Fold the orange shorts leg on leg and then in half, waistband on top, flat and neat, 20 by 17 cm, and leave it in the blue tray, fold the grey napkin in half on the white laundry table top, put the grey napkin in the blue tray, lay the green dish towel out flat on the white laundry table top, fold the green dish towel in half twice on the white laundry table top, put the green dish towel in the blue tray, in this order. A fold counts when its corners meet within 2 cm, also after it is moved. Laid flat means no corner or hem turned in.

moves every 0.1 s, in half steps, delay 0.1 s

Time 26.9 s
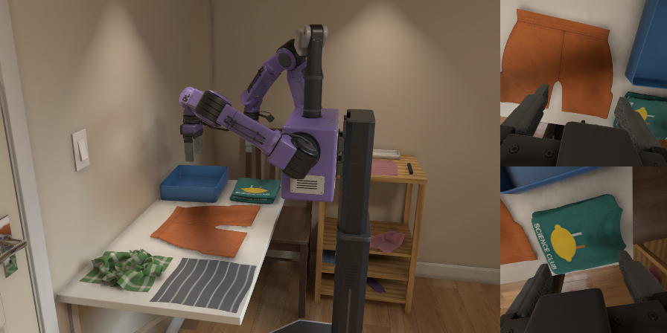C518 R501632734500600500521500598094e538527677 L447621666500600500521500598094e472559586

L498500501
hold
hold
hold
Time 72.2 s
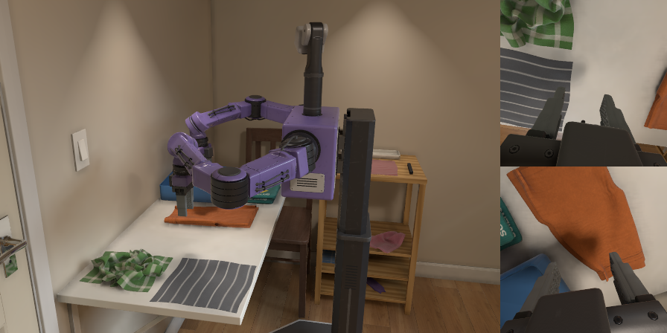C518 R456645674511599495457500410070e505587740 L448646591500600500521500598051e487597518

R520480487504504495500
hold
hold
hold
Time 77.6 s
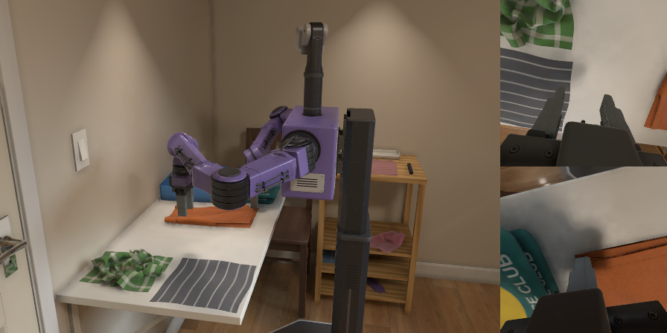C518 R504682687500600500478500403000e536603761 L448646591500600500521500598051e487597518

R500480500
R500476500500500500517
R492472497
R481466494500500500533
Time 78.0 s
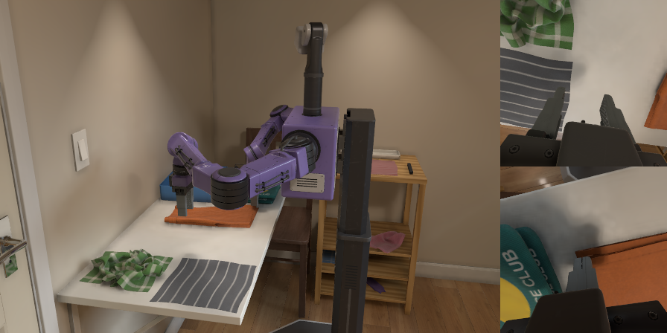C518 R504679687500600500478500403015e536602761 L448646591500600500521500598051e487597518

R475464491e480490492
R472462490500500500517e481490494
R472464490
R472466490
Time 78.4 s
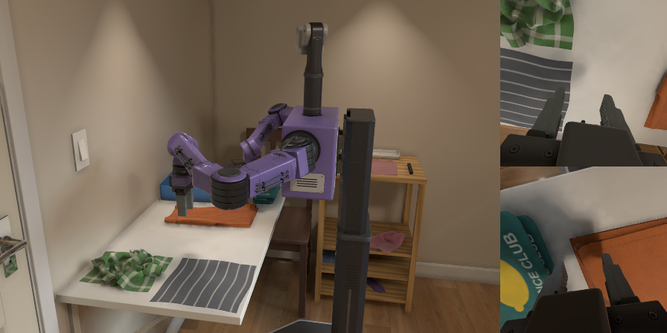C518 R500673685500600500477500403050e534600760 L448646591500600500521500598051e487597518

R480476492
hold
hold
hold
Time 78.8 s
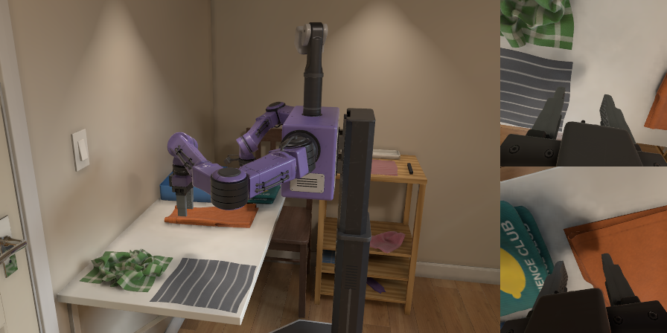C518 R497669684500600500477500403050e531598759 L448646591500600500521500598051e487597518

hold
R478496496500514500500
R453492493500528500500
R435488489500540500500
R430488487500542500497
R430488487500544500500e458496477
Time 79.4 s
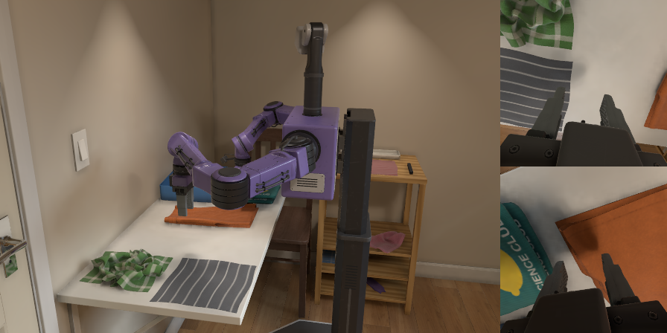C518 R491668683500600500465500406050e527597757 L448646591500600500521500598051e487597518

R430490487500544500500
R431490489500544500500
R431490489500542500500
R429488490500542500500
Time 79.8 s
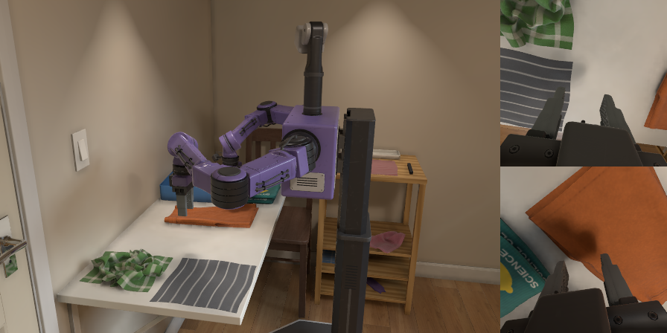C518 R479666681501600500442500418047e519596753 L448646592500600500521500598051e487597518

R430488487500542500497
R430488487499544503500
R432490486499544503500e465496469
R431496489501544502500
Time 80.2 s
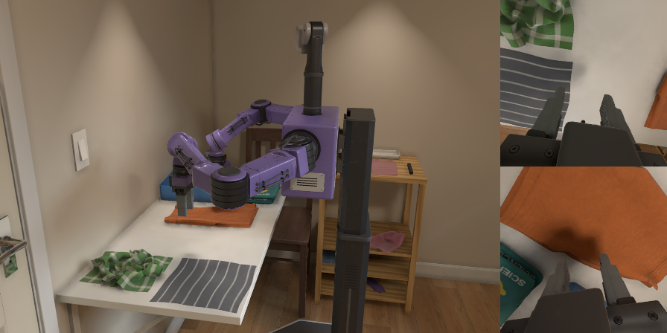C518 R467664679501600500424501435044e512593748 L448646591500600500521500598051e487597518

R434504490500542500500
R434510490500542500500
R434512487498544501500
R434512487501544502500e466504461
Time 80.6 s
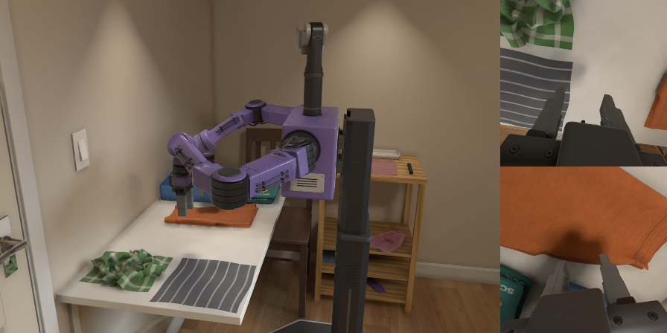C518 R455664677501600500410501457044e506593742 L448646591500600500521500598051e487597518

R433512488501544502500e469506458
R434512490501544502500e468508456
R434512490500544500500e469506453
R435512489500544500500e470506452
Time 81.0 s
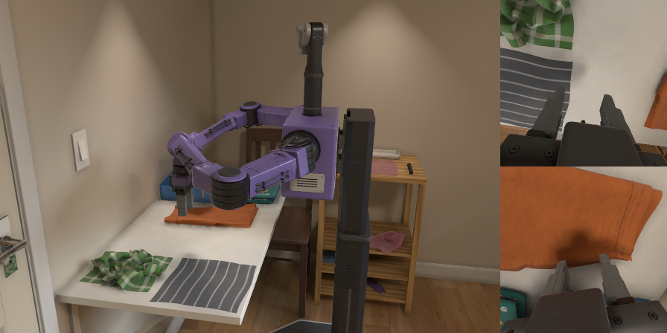C518 R444666675500600500402500482044e500594734 L448646591500600500521500598051e487597518

R434512487498544501500e471508450
R434512487499544503500e473510449
R437510488499542503500e476512450
R457508491501528502500
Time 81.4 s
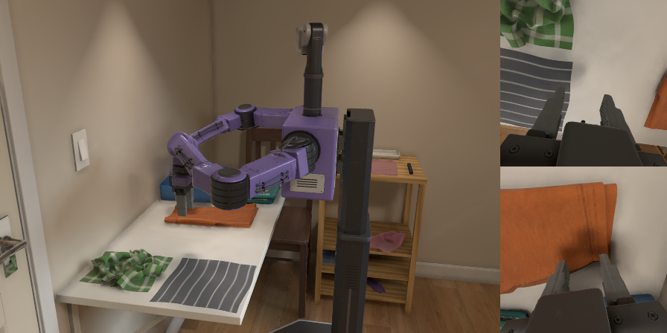C518 R433669673501600500400501508044e495595726 L448646591500600500521500598051e487597518

hold
R493500499501504502500
hold
hold
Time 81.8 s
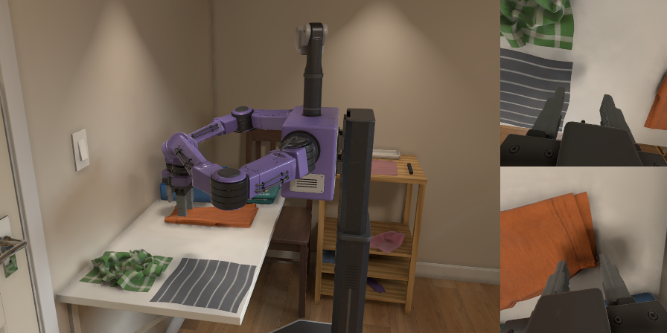C518 R427670672500600500402500521044e493596721 L448646591500600500521500598051e487598518

R499510498500500500489
R498518496500500500478
R497526495
R495528496500500500488
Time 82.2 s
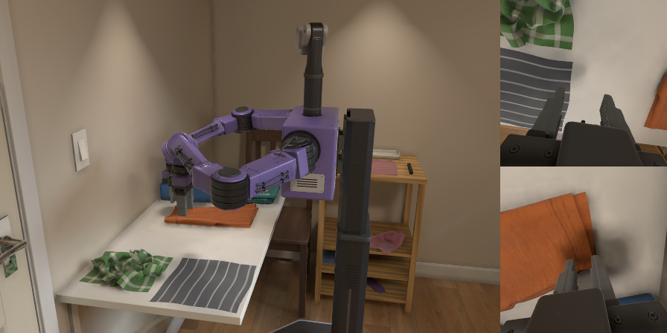C518 R427671672500600500402500521022e493597720 L448646591500600500521500598051e487598518

R497530495
R498528496
R499522503
R500516509
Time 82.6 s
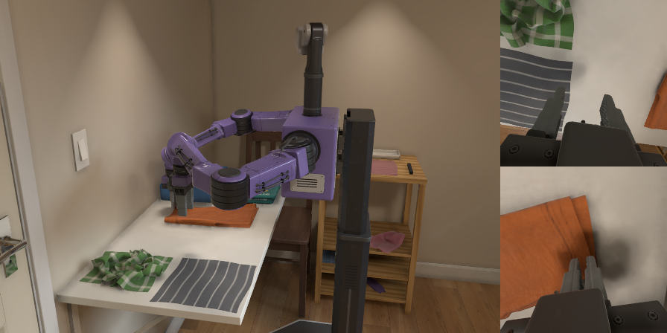C518 R426675671500600500402500521010e492599718 L448646591500600500521500598051e487598518

R503514514
R505512518
R505512518
R503510519
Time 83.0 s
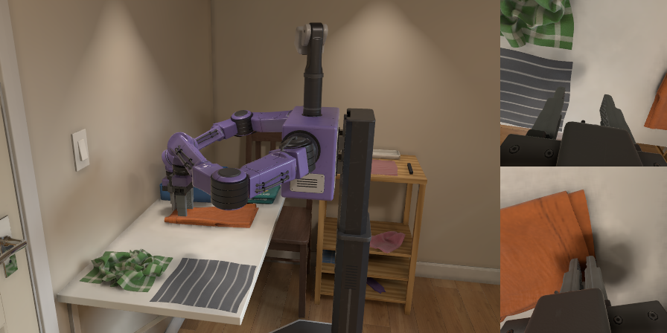C518 R427678673500600500402500521010e493600719 L448646591500600500521500598051e487598518

R502510517
R502510517
R505510518e507510514
R505508518
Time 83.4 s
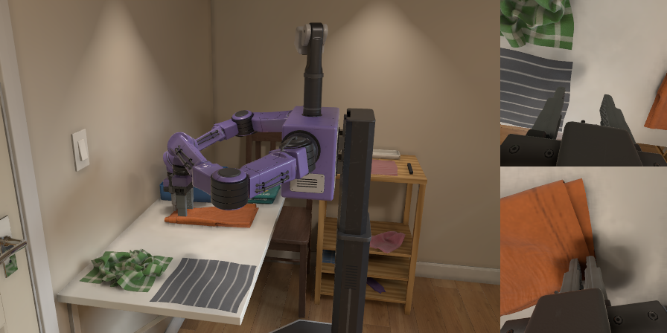C518 R427680676500600500402500521010e493601721 L448646591500600500521500598051e487598518

R503508514
R502508508
R502508504
R502506504
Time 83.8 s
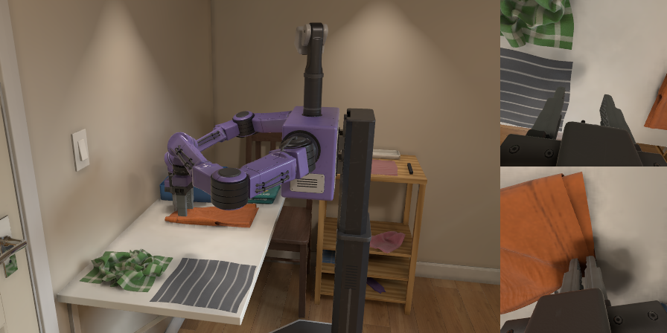C518 R428681678500600500402500521010e494602723 L448646591500600500521500598051e487598518

R502500504
R500494504
R499486503
R499482498500500500512
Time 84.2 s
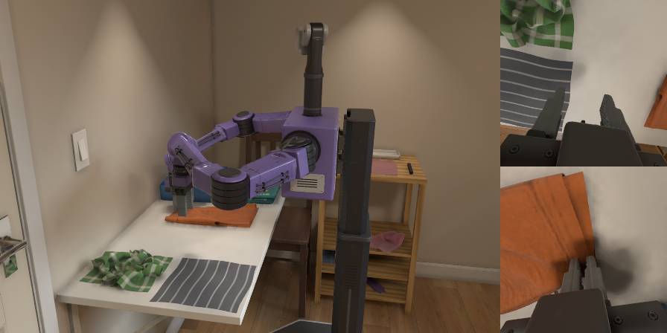C518 R428681678500600500402500521010e494602723 L448646591500600500521500598051e487598518

R503476485
R507474469500500500515
R510472459
R510472454500500500512
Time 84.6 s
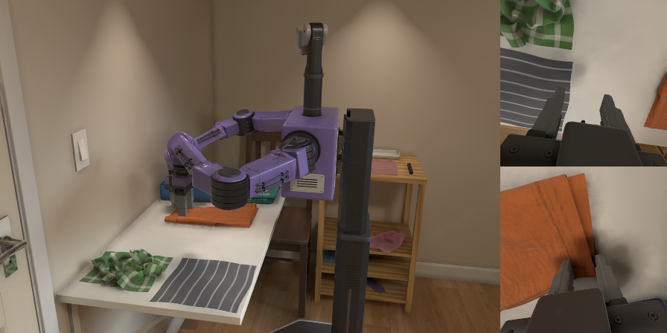C518 R428678677500600500402500521034e494599723 L448646592500600500521500598051e487598518

R510472454e491490482
R509474457e494490485
R508482469e493496486
hold
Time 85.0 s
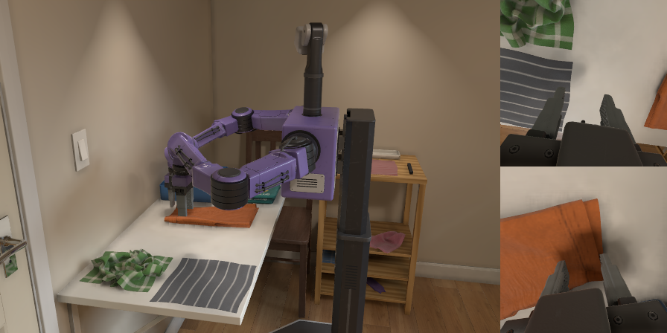C518 R430673669500600500402500521046e493597720 L448646591500600500521500598051e487597518

hold
hold
hold
R500514500
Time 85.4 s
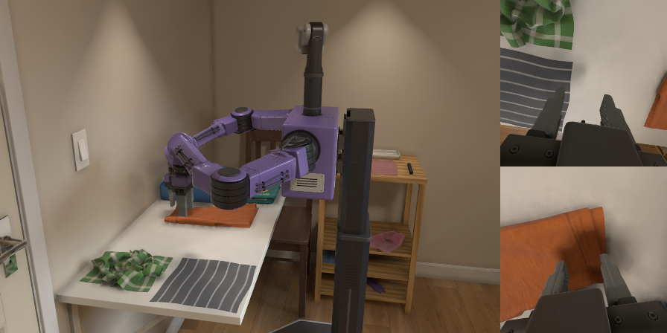C518 R430672667500600500402500521046e492597719 L448646591500600500521500598051e487597518

R501528497
R503542496
R504542495
R503534496
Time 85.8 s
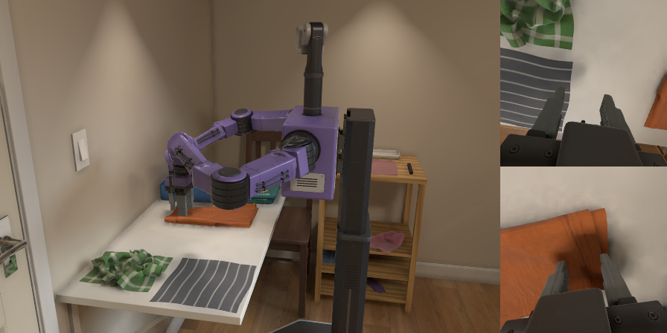C518 R430677666500600500402500521046e492598719 L448646591500600500521500598051e487597518

R502524499
R502516499
R501514502
R500512500
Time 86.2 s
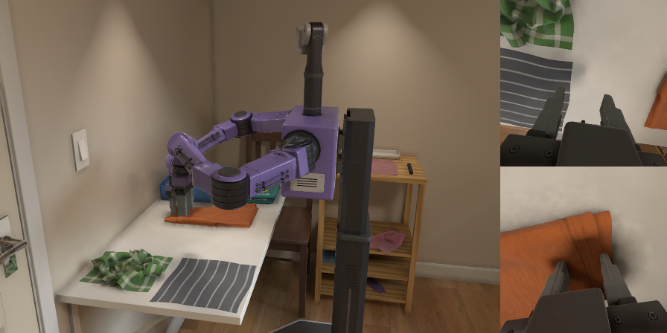C518 R431681666500600500402500521046e492600718 L448646591500600500521500598051e487597518

R500512500
R500510500
hold
hold
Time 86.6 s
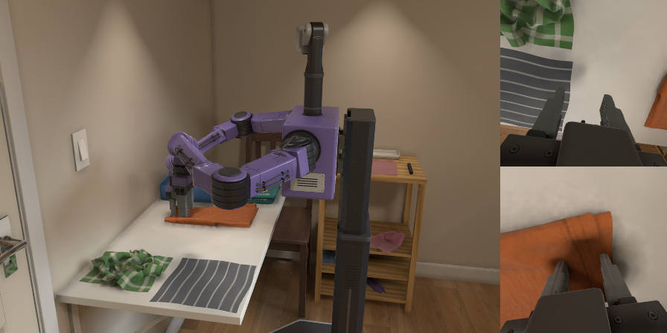C518 R431682666499600500402499521046e492601717 L448646591500600500521500598051e487597518

hold
R503508501499500498497
R504508500e501512502
R506508499499500498497
R509508500
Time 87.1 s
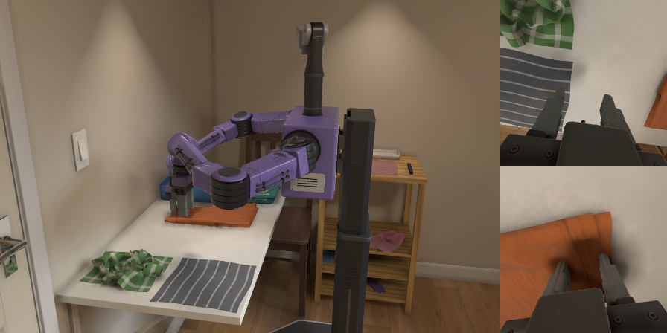C518 R431682666499600500402499521041e492601718 L448646591500600500521500598051e487597518

R509508500501500497497
R508508498
R508508498501500497497
R508508498
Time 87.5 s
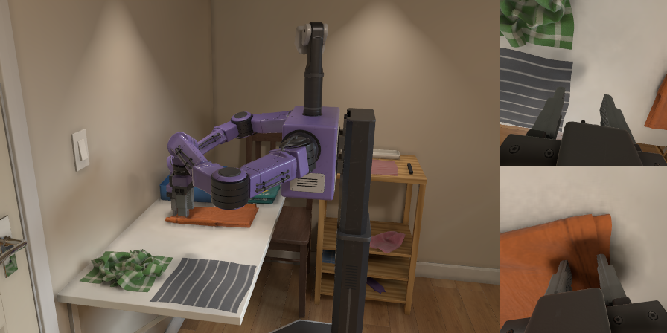C518 R431682666499600500402499521036e492602718 L448646591500600500521500598051e487597518

R509508500499498498497
R511508499
R511508499499500498497
hold
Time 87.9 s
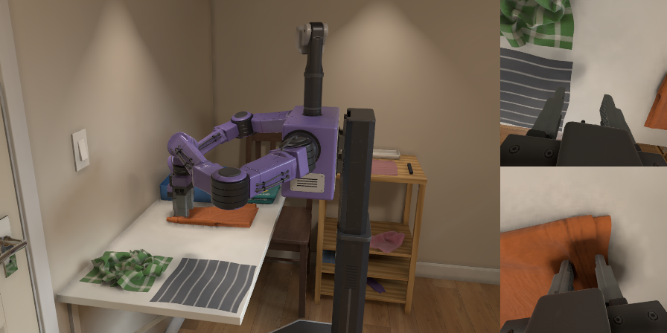C518 R432682666499600500402499521031e493601719 L448646591500600500521500598051e487597518

R508508498499500498497
R508508498
R509508500501500497497
R509508500
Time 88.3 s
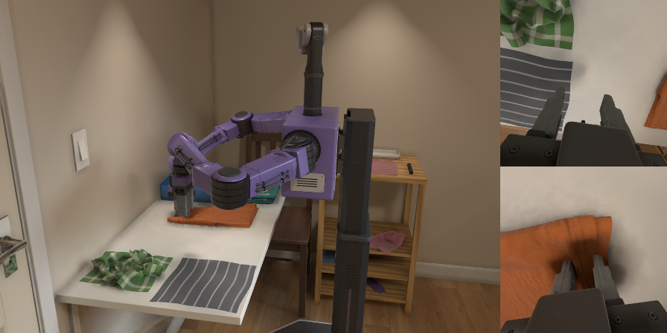C518 R433682666499600500402499521026e493601719 L448646591500600500521500598051e487597518

R509508500501500497497
R506508499
R504508500499500498497
hold
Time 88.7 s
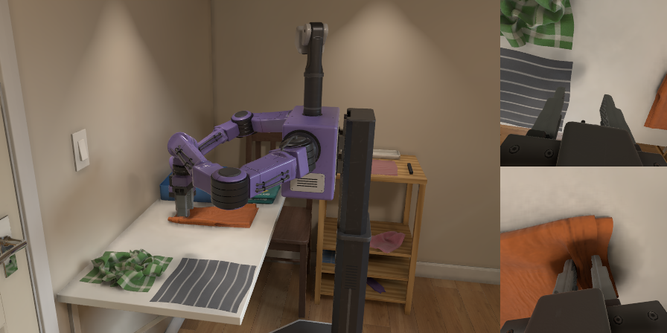C518 R434682665499600500402499521022e493601719 L448646591500600500521500598051e487597518

R503508501499500498497
hold
R503508501499500498497
hold
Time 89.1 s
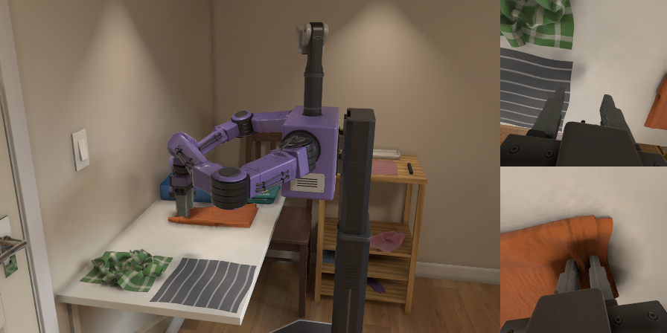C518 R434682665499600500402499521019e493601720 L448646591500600500521500598051e487597518

R503508501499500498497
hold
R503508501501500497497
hold
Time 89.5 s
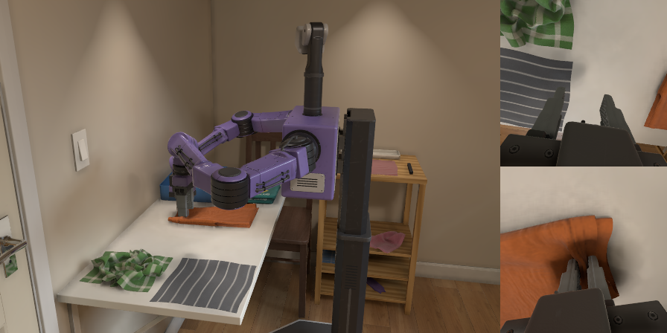C518 R434682665499600500402499521013e493601720 L448646591500600500521500598051e487597518

R503508501501500497497
hold
R503508501499500498497
hold
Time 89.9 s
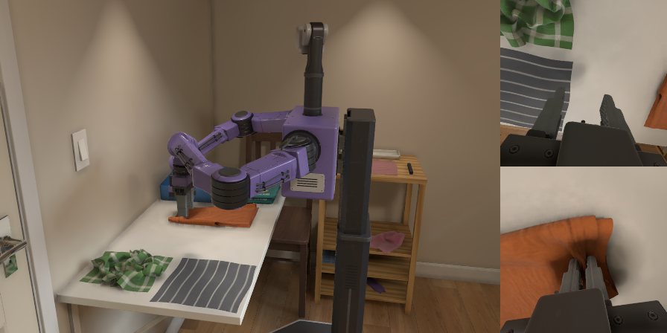C518 R434682665500600500402500521010e493601719 L448646591500600500521500598051e487597518

hold
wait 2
R503490501502500504500
R505470502502500508500
R507456501502500512497e510474527
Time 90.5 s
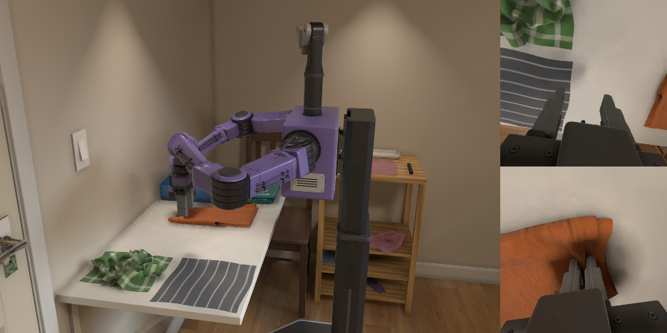C518 R434682665499600500402499521010e493601720 L448646591500600500521500598051e487597518

R512452501502500512500
R517454498502500512500
R520458496504500512500
R524460494504500512500
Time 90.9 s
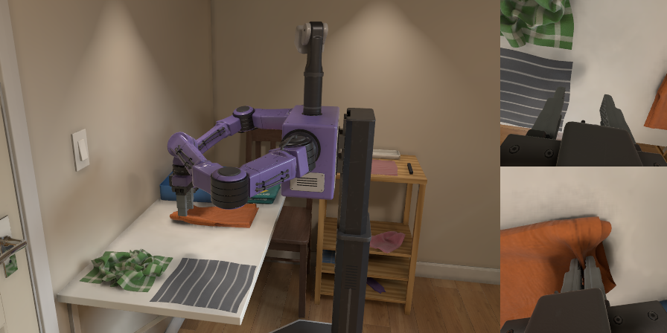C518 R436674665492600501403492521009e495596724 L448646592500600500521500598051e487597518

R526462493504500512500
R530462493502500512500
R535464493502500512500
R539468493502500512500e514478522
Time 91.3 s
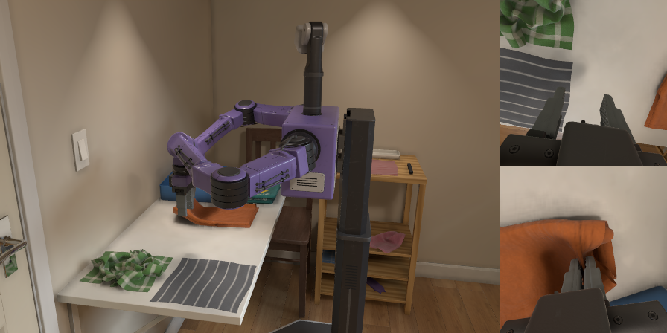C518 R440668664485599503404484521009e496590728 L448646591500600500521500598051e487597518

R539472493504500512500
R529482494
hold
hold
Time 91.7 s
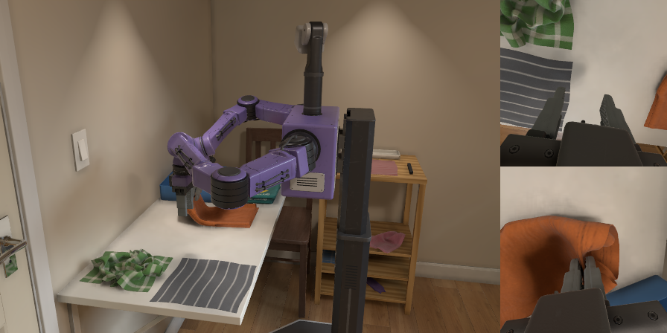C518 R446663663478597505405477521008e498586731 L448646591500600500521500598051e487597518

hold
hold
R516492496500498504500
R533486494500500509500
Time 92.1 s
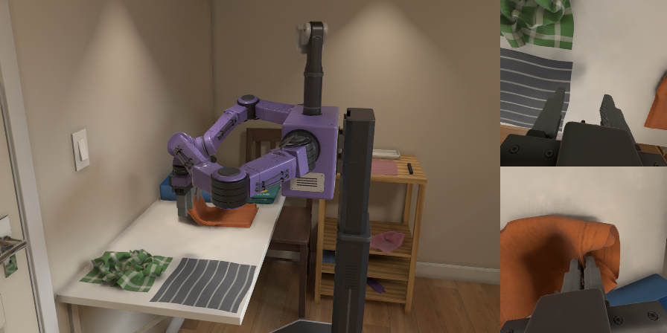C518 R447662663478597505405477521008e498586731 L448646591500600500521500598051e487597518

R545482492502500512500
R549482490502500512500
R551486489502500512500e508484507
R551490489502500512500e507488505
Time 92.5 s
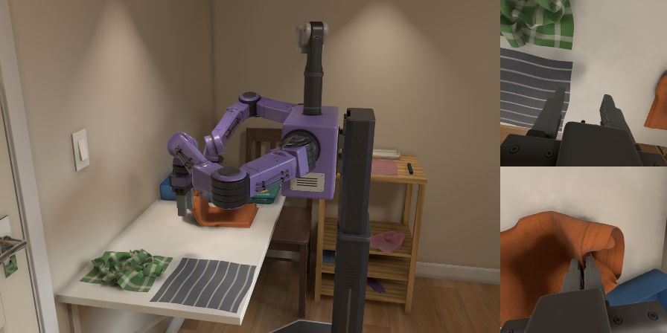C518 R453660662472596506406471520008e500582732 L448646591500600500521500598051e487597518

R551494489504500512500e504492503
R549496490504500512500e501486497
R549500490504500512500e497486490
R547504491502500512500e497488490
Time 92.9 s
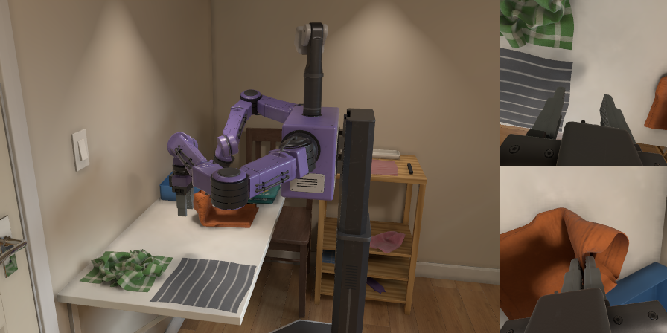C518 R461659660465593507409464519008e501580733 L448646591500600500521500598051e487597518

R546508489502500512500e493492488
R545510490502500512500e492496484
R543514491504500512500e487498480
R541518492504500512500
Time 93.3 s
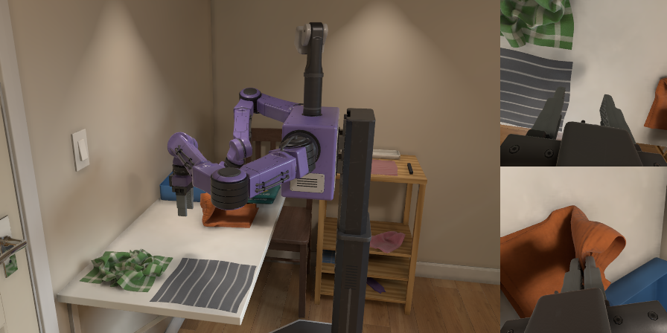C518 R469660658458590509412457519008e500579731 L448646591500600500521500598051e487597518

R538520491502500512500
R537524492502500512500
R535526493502500512500
R531528495504500512500
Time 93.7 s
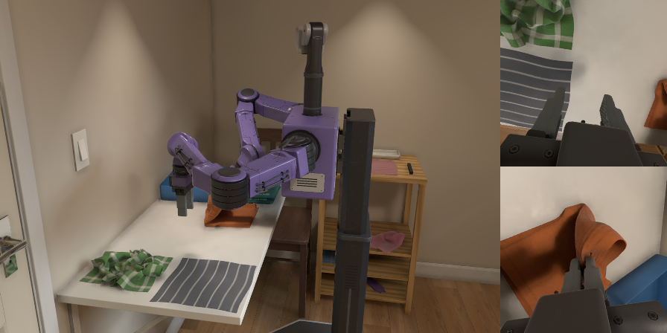C518 R476663657451587510415450518008e497579727 L448646591500600500521500598051e487597518

R527530495502500512500
R522528495502500512500e482522466
R514520497
R508510498
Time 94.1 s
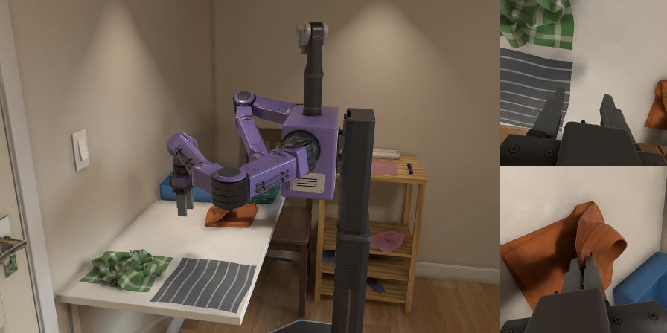C518 R481668656445583511419444518008e494581721 L448646591500600500521500598051e487597518

R503502501501500502500
hold
R500500500
hold
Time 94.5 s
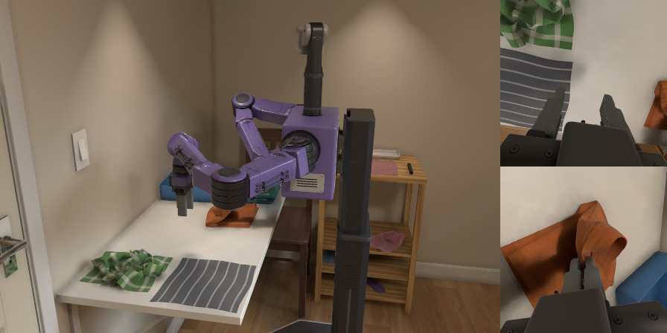C518 R482669656443581512420442517008e493582719 L448646592500600500521500598051e487597518

hold
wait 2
R504508500502500504500
R508516498502500508500
R511522499504500512500
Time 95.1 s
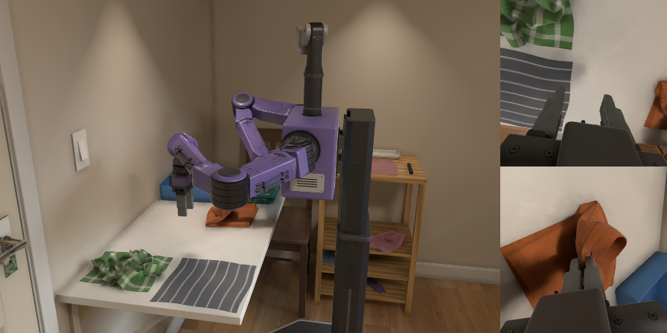C518 R482669656443581512421441517008e493583719 L448646591500600500521500598051e487597518

R512524498502500512500
R512524498503500514500
R510522497503500514507
R508512498502500512500
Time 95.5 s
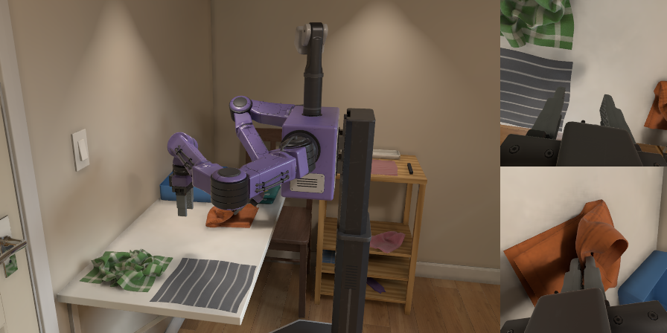C518 R484673655437577513425436516008e491585713 L448646591500600500521500598051e487597518

R504504498501500506522
R504496500
R504494500500500500531
R504492500499500498500
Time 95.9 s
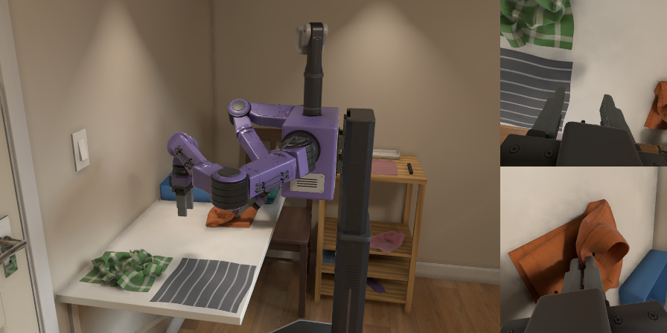C518 R484675655433573514429432515008e489587709 L448646591500600500521500598051e487597518

R506492499498500496512
R506490499499500494500e504498516
R508490498499500494509
R508490498499500494500
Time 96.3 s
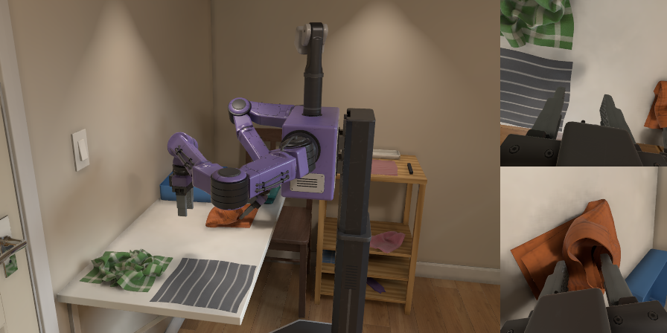C518 R485673655434574514427433516047e490586710 L448646591500600500521500598051e487597518

R508490498499500494500
R510484497499500489500
R512478498498500483503
R512474498496500480500
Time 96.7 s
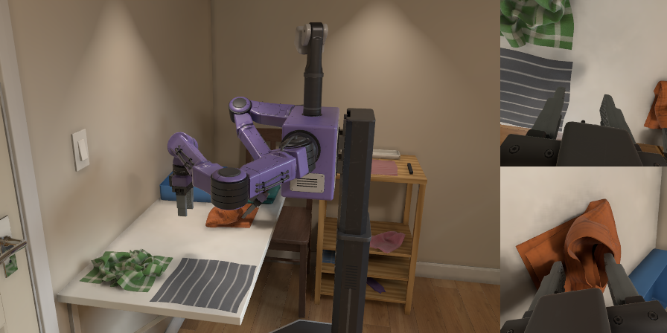C518 R487672654438577513425436516056e490585712 L448646591500600500521500598051e487597518

R515472499495500478500
R514472497494500476500
R512470498494500476500
R507468505494500471500
